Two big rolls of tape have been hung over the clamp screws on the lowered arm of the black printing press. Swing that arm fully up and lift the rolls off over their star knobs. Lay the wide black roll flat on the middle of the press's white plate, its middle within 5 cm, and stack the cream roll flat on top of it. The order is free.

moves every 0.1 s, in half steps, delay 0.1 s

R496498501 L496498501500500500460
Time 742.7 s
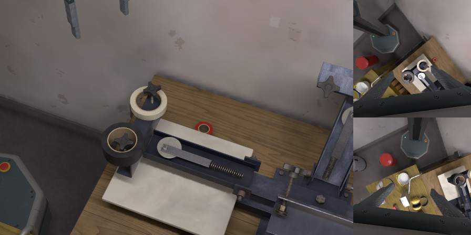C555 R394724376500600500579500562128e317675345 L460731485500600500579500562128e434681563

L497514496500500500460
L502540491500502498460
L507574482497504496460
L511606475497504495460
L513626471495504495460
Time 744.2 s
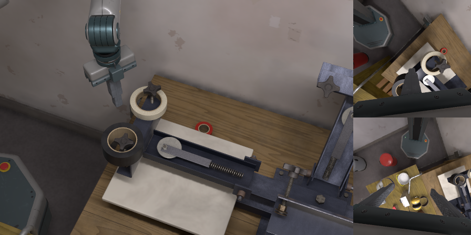C555 R394724376500600500579500562128e317675345 L469801469510599492583496555000e455721558

L511634473477498476500
L510618480470496471500
L506594487465494468500
L501564496463492469500
L494538501461492469500
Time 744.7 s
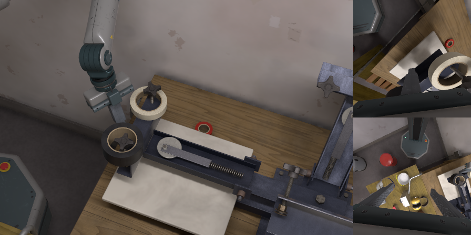C555 R394724376500600500579500562128e316675345 L472825465530592473580491560000e455724558

L493518505462492471500
L492504510462492471500
L492494510462490471500
L490488512461488469500
L492482512461488469500
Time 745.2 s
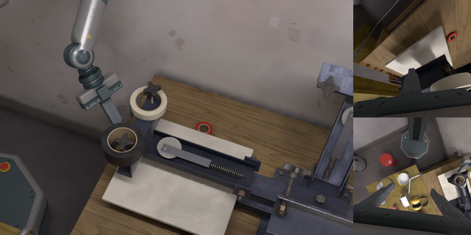C555 R394724376500600500579500562128e317675345 L471827467550573454574492567000e453723561

L490480512459488469500
L493480514459488469500
L493480514459488469500
L501484506462490471500
L520494488469490476500
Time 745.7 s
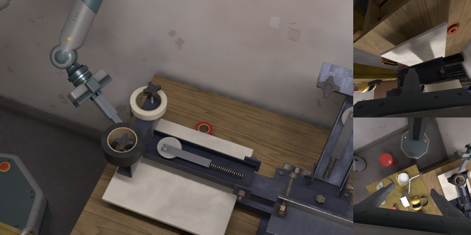C555 R394724376500600500579500562128e317675345 L470824469567546442566498575000e453733562

L541506469478494482500
L558514452488496490500
L559516449
L549518458
L533518471
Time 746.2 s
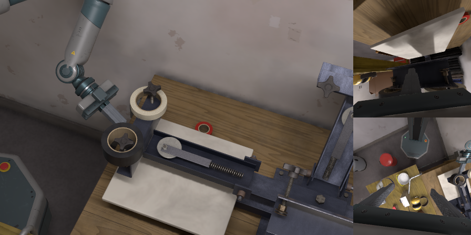C555 R394724376500600500579500562128e317675345 L481827461572535440564500577000e453745560

L517518484
L509514492
hold
L500506500500500500500
hold
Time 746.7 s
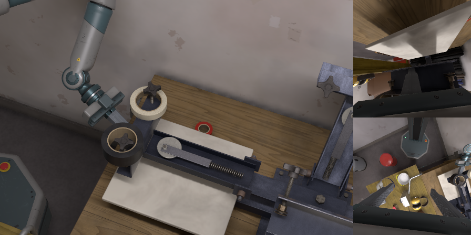C555 R394724376500600500579500562128e317675345 L483829459572534440564500577000e453748559

hold
hold
L500490500503498505500
L502474500506498511500
L504458499507498515500
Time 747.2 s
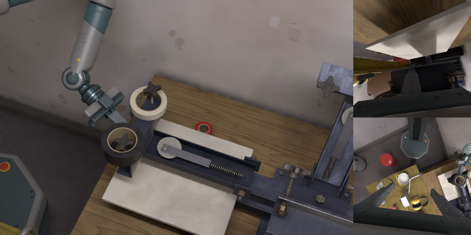C555 R394724376500600500579500562128e317675345 L483827459572536441563501577000e454746559

L504450499507498517500
L504446499505498517500
L506442499506498519500
L510434498508496521500
L513422495509496525500
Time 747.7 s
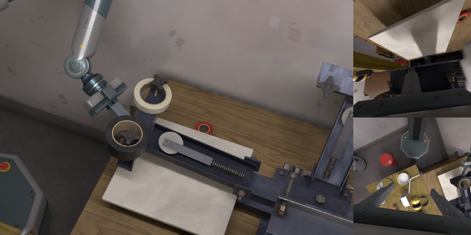C555 R394724376500600500579500562128e317675345 L485816459568547444562505579000e453731561

L517412495511496526500
L523404493510496529500
L531400490510494529500
L536398487510494529500
L544398485510494529500
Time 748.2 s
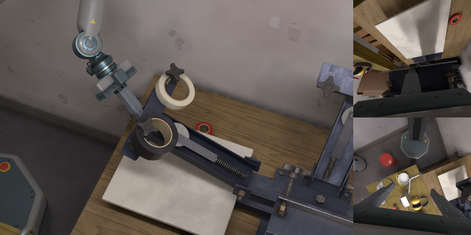C555 R394724376500600500579500562128e317675345 L491796457559563450557511582000e448708563

L549402482510494529500
L555404479509492527500
L558410476509492525500
L558420474509494523500
L558428474508494519500e484376387
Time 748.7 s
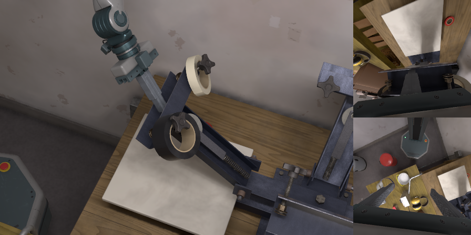C555 R394724376500600500579500562128e317675345 L504775453549576458550515585000e444679549

L556438475507494517500e498430417
L553448477505494513500
L545460481505496513500
L540470484504496511500
L532478487506498511500
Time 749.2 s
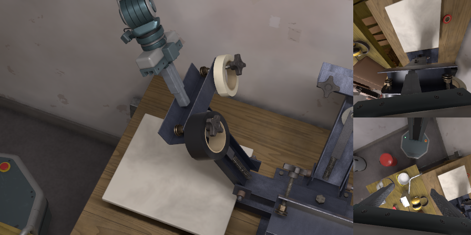C555 R394724376500600500579500562128e317675345 L516763448544581462546517587000e444671539

L524486489
L517490493
L511490496503500505500
L509466496
L499446496500498502540
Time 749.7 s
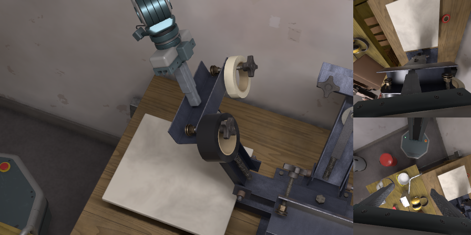C555 R394724376500600500579500562128e316675345 L521759446541584464544516588000e447673536

L491426485503500504540
L486414468505500507540
L490406441509500513540e504466428
L496408417511502516540e513466393
L513434402511502516540e527482368
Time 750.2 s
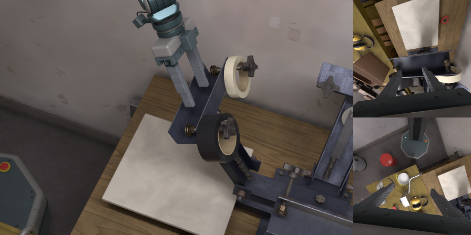C555 R394724376500600500579500562128e316675345 L521742439536588468543515589080e446668528

L533466398509502516540e539504358
L540494415507502513519e545526377
L538506435504502509500e545540407
L523508463e532534445
Le519522472
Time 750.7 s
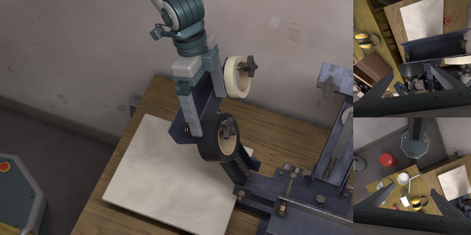C555 R394724375500600500579500562128e317675345 L528739422527592472543514589128e454671506

hold
hold
L496496501500500500500
hold
L498498500
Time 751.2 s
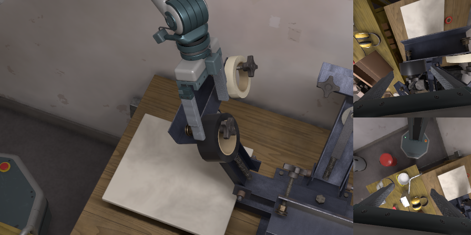C555 R394724376500600500579500562128e316675345 L528739421527592472543514589128e454672505

hold
hold
hold
L494494501
L492494502
L493494504
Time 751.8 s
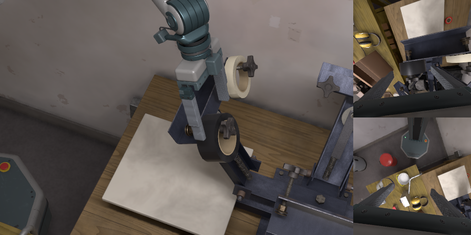C555 R394724376500600500579500562128e316675345 L528739421526592472543515589128e454672505

hold
hold
hold
hold
L503518493
L510538488
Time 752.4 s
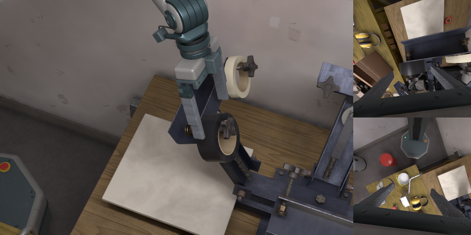C555 R394724376500600500579500562128e317675345 L528739422527592472543515589128e454672505

L515556485
L519560484500502498500
L517558484
L513552485
L509546486
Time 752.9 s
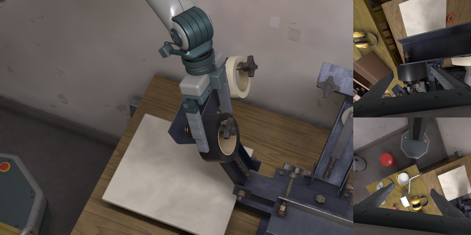C555 R394724376500600500579500562128e317675345 L532751418527592472544514589128e458677501

L508540488
L504528491
hold
hold
L496498501500500500460
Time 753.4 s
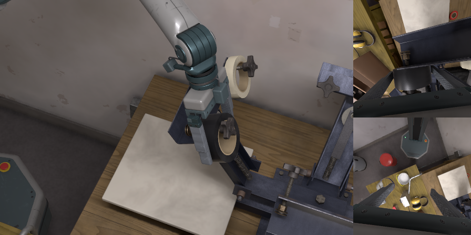C555 R394724376500600500579500562128e316675345 L534758416527592472544514589128e460680499

L496496501500500500460
L496496501500500500460
L496496501500500500490
L494494501500500500490
L490482502500498500490
L484466503
L482452502
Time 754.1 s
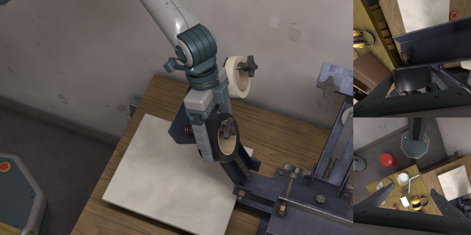C555 R394724376500600500579500562128e316675345 L533757416527592472543514589111e459679499

L486446501499500496500
L505446493496500489500
L528450486492500479500
L547448480488500470500
L555444479487500466500
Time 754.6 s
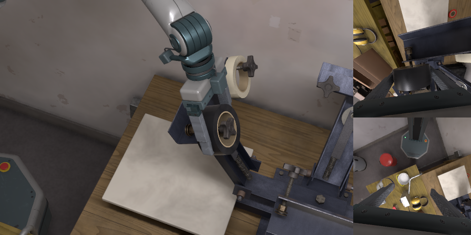C555 R394724376500600500579500562128e316675345 L535747415533589470544514589111e457676501

L549444482487500468500
L538450484491500473500
L521464492495500483500
L507480495496500491500
hold
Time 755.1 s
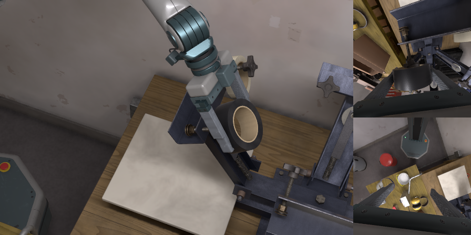C555 R394724376500600500579500562128e316675345 L544738412549580464546511588111e456673501

L498496500
hold
hold
hold
hold
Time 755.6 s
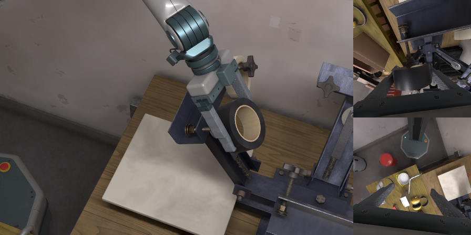C555 R394724376500600500579500562128e316675345 L544738412550579463547512588111e456673501

L494498499
hold
L496498499
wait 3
L488472511501500494500e496494509
L480446522502500487500e485482529
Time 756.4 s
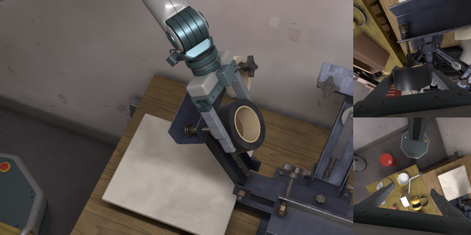C555 R394724376500600500579500562128e316675345 L544738411550579463547511588111e455673502

L463416540502502481500e468460553
L446404558502502477500e458458578
L425414572502502477500e454464599
L408440582502500481500e452472609
L396478582504500487500
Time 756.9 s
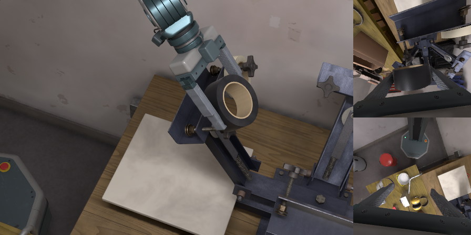C555 R394724376500600500579500562128e316675345 L535723421560571464548504587111e446665520

L390514581505500495500
L389546575
L390564573505500503500
L392576571503500505500
L397584567503500505500
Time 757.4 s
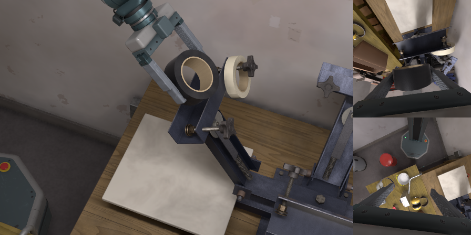C555 R394724376500600500579500562128e317675345 L514728437563570465549500587111e438665540

L407596563503498504500
L418606557502498500500
L436620549499498496500
L454628538496500493500
L474632525494500489500
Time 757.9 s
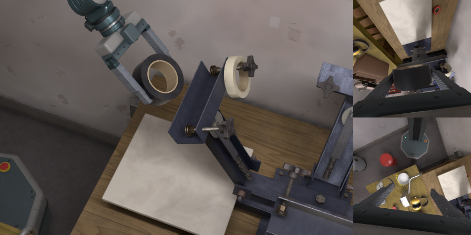C555 R394724376500600500579500562128e317675345 L497749449563569466548500588111e441678553

L491634516491500485500
L505634507491500484500e567664517
L515634501488498480500e561674508
L522632498490498480500e550678504
L524632497489500478500e534680507
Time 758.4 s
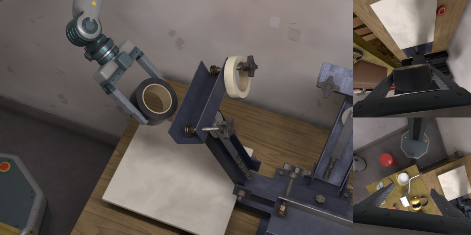C555 R394724376500600500579500562128e317675345 L498778452570560462548500588111e453711557

L524632499489500478500
L524632499487500478500
L522634500487500478500
L524632499487500478500e471686508
L524632499489498478500e458686506
